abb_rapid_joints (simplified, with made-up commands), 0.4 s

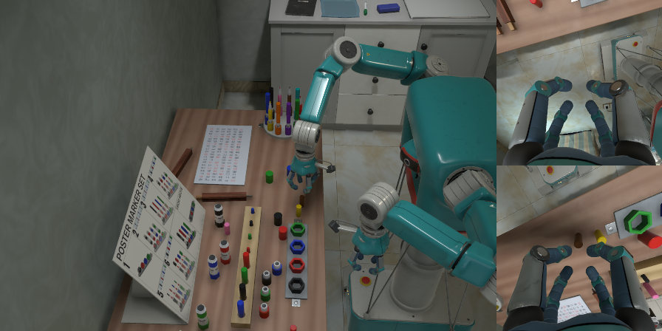R joints 115 19 -105 80 119 -64 51, 453 25 101, 1 0 -100, 93 37 1, 32, tips 0 -23 123, 23 0 123, 0 23 123, -22 0 123. L joints 136 113 -116 129 -69 95 -20, 300 420 238, 0 1 -100, 52 -86 -1, 31, tips 0 22 123, 22 0 123, 0 -22 123, -22 0 123. Torso joints 349. Base. Camera 481 1178 1259, 9 -73 -68, -100 -9 -4
T_ROB_R: MoveAbsJ [115.3,19.1,-105.3,80.1,118.6,-63.9,51.1], v10, fine, tool0;
T_ROB_R: g_MoveTo 32.1;
T_ROB_R: Set_thumb [0.0,-22.5,123.0];
T_ROB_R: Set_index [22.6,0.0,123.0];
T_ROB_R: Set_middle [0.0,22.9,123.0];
T_ROB_R: Set_ring [-22.5,0.0,123.0];
T_ROB_L: MoveAbsJ [135.8,113.4,-115.6,129.2,-69.0,95.3,-20.2], v10, fine, tool0;
T_ROB_L: g_MoveTo 31.1;
T_ROB_L: Set_thumb [0.0,22.3,122.7];
T_ROB_L: Set_index [22.2,0.0,122.9];
T_ROB_L: Set_middle [0.0,-22.2,122.7];
T_ROB_L: Set_ring [-22.2,0.0,123.3];
Set_torso [349.5];
Set_base [0.0,0.0,0.0];

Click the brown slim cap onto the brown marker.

T_ROB_R: MoveAbsJ [113.8,18.5,-106.0,80.0,117.3,-62.7,51.6], v40, fine, tool0;
T_ROB_R: g_MoveTo 31.8;
T_ROB_R: Set_thumb [0.0,-22.1,123.2];
T_ROB_R: Set_index [22.1,0.0,123.2];
T_ROB_R: Set_middle [0.0,22.8,123.0];
T_ROB_R: Set_ring [-22.1,0.0,122.6];
T_ROB_L: g_MoveTo 31.2;
T_ROB_L: Set_thumb [0.0,22.7,122.9];
T_ROB_L: Set_index [22.8,0.0,123.2];
T_ROB_L: Set_middle [0.0,-21.8,122.3];
T_ROB_L: Set_ring [-21.9,0.0,122.8];
